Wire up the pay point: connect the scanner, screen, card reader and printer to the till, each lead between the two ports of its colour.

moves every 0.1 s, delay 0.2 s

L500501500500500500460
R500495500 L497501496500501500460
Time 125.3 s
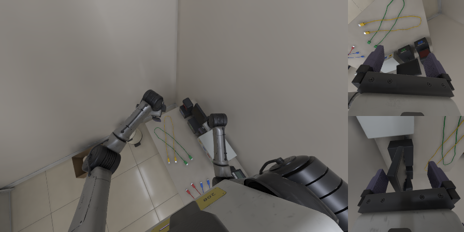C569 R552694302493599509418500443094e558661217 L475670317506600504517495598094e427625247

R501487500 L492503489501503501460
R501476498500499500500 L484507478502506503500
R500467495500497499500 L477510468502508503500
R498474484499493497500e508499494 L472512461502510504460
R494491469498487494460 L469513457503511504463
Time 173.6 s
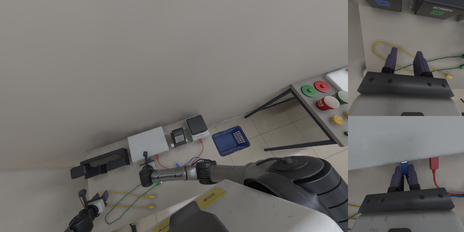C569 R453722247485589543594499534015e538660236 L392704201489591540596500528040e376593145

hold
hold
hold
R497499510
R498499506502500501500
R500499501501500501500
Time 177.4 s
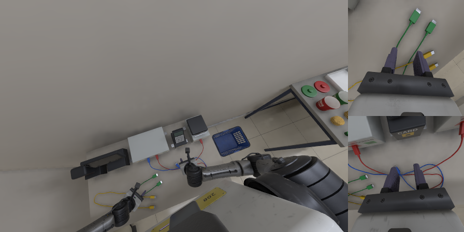C569 R518702250485590541594500534036e605653243 L448716205527591533577500437040e381619165

R555495507e545460515 L528506502500514500500
R554495508e542457516 L520504501499510500500
R554495507499500500500e539454518 L510502500499506500500
R554495507e535453519 L503501500500502500500
R550495506e528455518
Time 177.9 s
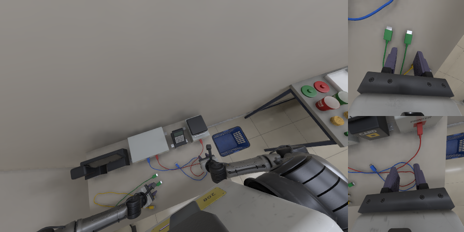C569 R547700254486590541594500533036e629634251 L464720206535591524557500418040e386627179

R544496505
R533497505
R523498504 L500500500
R511499501
R504500500
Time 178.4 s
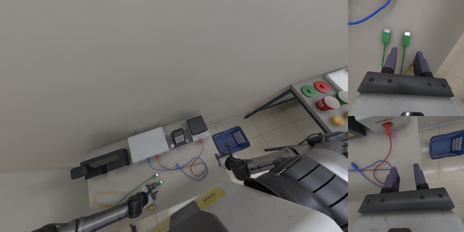C569 R571697257486591540594500533036e643611259 L465720206535591524555500417040e386627180

hold
hold
L505506504
L510514507500499500500
L514522510
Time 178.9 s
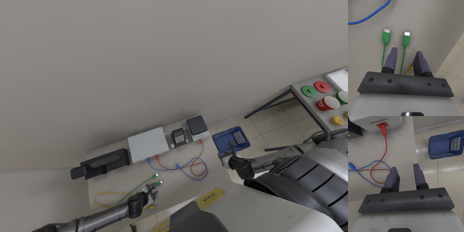C569 R574697257486591540594500533036e644609260 L465720206535591524555500417040e386628180

L512526508
L507522505
L502516502
L500509500
hold
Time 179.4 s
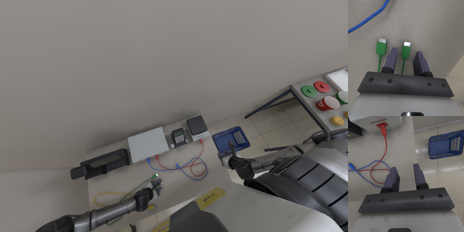C569 R574697257486591540594500533036e644609260 L470729210535591524556500417040e393635183

L500501500500500500460
hold
hold
hold
hold
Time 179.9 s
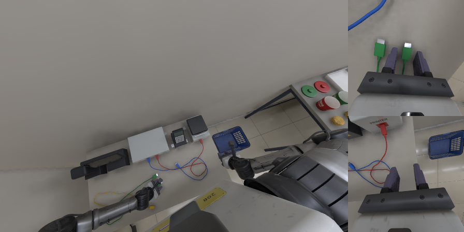C569 R574697257486591540594500533036e644609260 L470732210535591524556500417035e394637183

hold
hold
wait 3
L500492500
L499481500500499500500e491491502
L497468500500498500500
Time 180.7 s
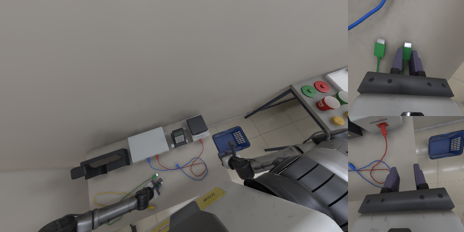C569 R574697257486591540594500533036e644609260 L470732210535591524556500417019e394637183

L494461502500496500500
L485462503500491500500
L475468505500485500500
L469480506500482500500
L468490507500480500500
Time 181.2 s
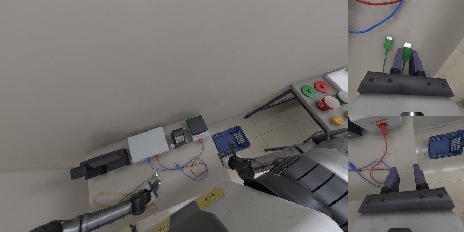C569 R574697257486591540594500533036e644609260 L467717211533591526562500421019e387628180

L468497507501480500500
L468499506501480500500e495488481
L467500505500480500500
L467500507500480500500
L467501506500481500500
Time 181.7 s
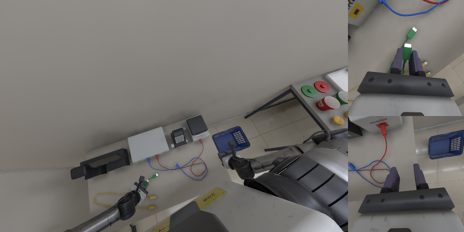C569 R574697257486591540594500533036e644609260 L451711214522590536585500447019e382620168

L467500505501481500500
L467499506501480500500
L467500505500480500500
L468500505500480500500
L468500505500480501500
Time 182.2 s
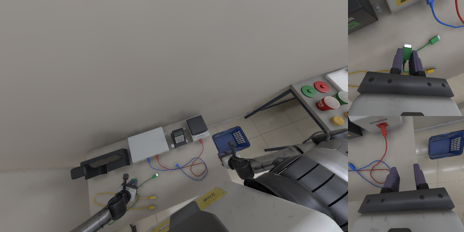C569 R574697257486591540594500533036e644609260 L433711217509590542598500481019e380615160

L467500505500481501500
L467501506500481500500e497495500
L467506507501481500500
L470514509500483500500
L481524509500489500500
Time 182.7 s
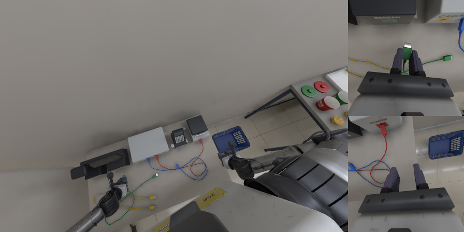C569 R574697257486591540594500533036e644609260 L416711220493590543599500516019e379612157

L490529512
L495522513500499500500
L495511514
L496503509
hold
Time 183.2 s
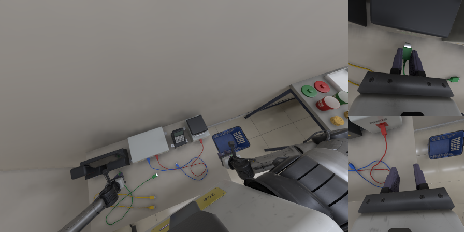C569 R574697257486591540594500533036e644609260 L407721224486590541594500533019e382619161

hold
hold
hold
L499499504
L497499508
R500500500 L496499512501500500500
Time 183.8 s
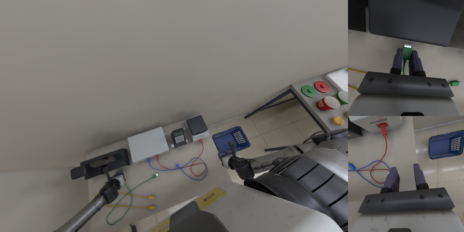C569 R574697257486591540594500533036e644609260 L406723227486590541594500533019e382620163

L495499513502500501500
L494499517503500501500
L493499520503500501500e499502510
L493499520
hold
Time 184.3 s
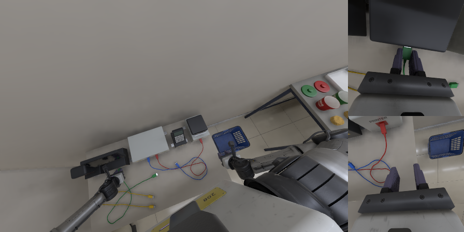C569 R574697257486591540594500533036e644609261 L405722230486590541594500533019e382620165

L495498515
hold
L495498514
L496499511
L498499506502500501500
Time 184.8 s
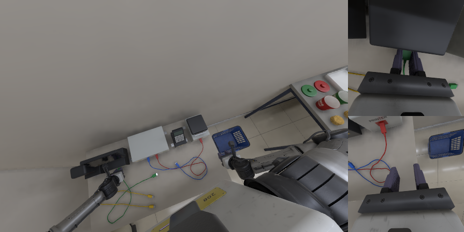C569 R574696257486591540594500533036e644608261 L404722231486590541594500533019e382620167

L500499502501500500500
L501499498500500500500
hold
hold
hold
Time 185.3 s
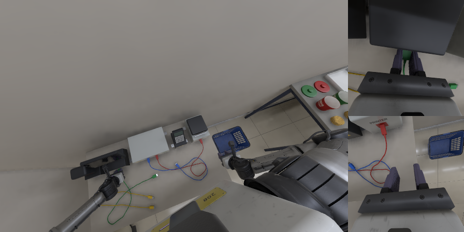C569 R574696257486591540594500533036e644609260 L404722231486590541594500533019e382620165

L501499499500500500521
L500499500
hold
hold
hold
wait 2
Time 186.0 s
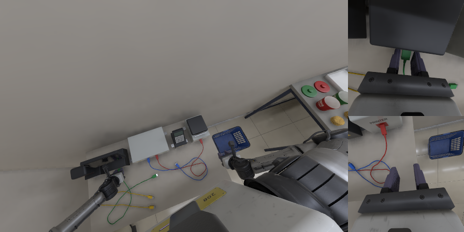C569 R574696257486591540594500533036e644609260 L404722231486590541594500533032e382620166

hold
L501492497
L503483493500501500500
L506475487500504500500
L510472484500508500497
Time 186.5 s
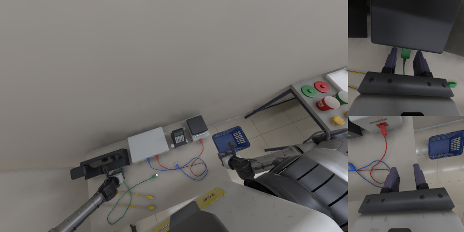C569 R574696257486591540594500533036e644609260 L405721231486590541594500533040e381619165

L514479484500513500500
L516489486500518500500
L516497489500520500500
L515500490500520500500e497494502
L514503490500519500500e497495504
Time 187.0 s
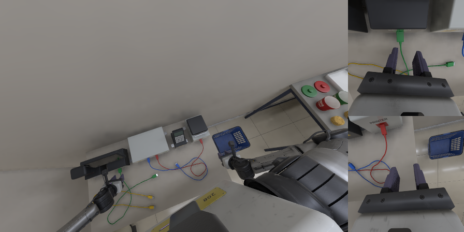C569 R574697257486591540594500533036e644609260 L411710223495590543599500511037e378610158

L514503490500519500500
L515504490499520500500
L515504490499520500500
L515504491500520500500
L515504490500519500500
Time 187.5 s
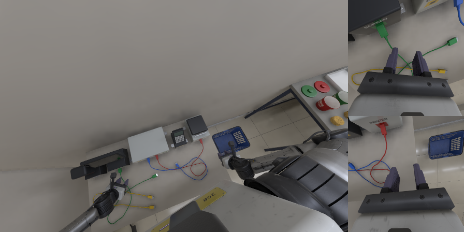C569 R574697257486591540594500533036e644609260 L419712217510590542597501476037e377608159

L514504490500519500500
L514503490500520500500
L515503490499520500500
L515503490499519500500
L514504490500519500500
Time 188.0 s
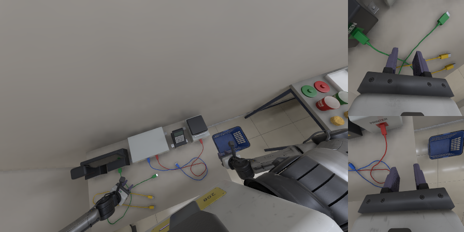C569 R574697257486591540594500533036e644609260 L426714212524590536582501443037e376608163

L514504489500520500500
L514504489499520500500
L514503490499520500500
L514503489500519500500
L514503489500519500500
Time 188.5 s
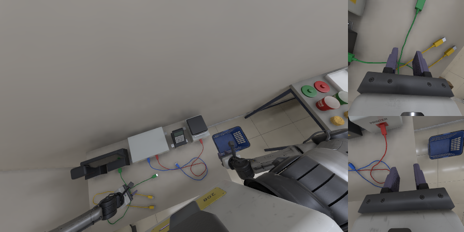C569 R574697257486591540594500533036e644609260 L433715207533591526560501420037e374608172

L514504489500520500500e502504521
L513504490499520500500e503505519
L513504488499519500500e503505518
L513503489500519500500e504506519
L513503489500520500500e505506518
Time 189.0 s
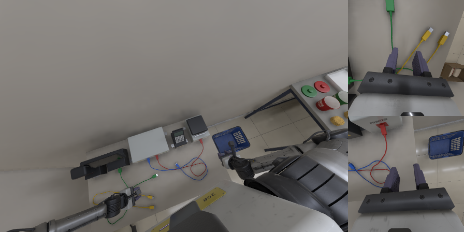C569 R574697257486591540594500533036e644609260 L440717202540591512528500404037e375609183

L514503489500520500500e506507518
L514504489499519500500e507508519
L512504490499518501500e507508519
L509502492500515501500e506506515
L506501494500510500500e505504511
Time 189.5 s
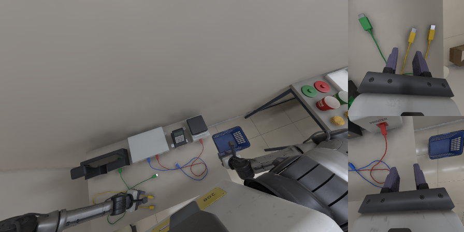C569 R574697257486591540594500533036e644609260 L448719195542591496490500401037e378613193

L503501497500505500500e503502506
L501501499500502500500e501501502
L500500500
hold
hold
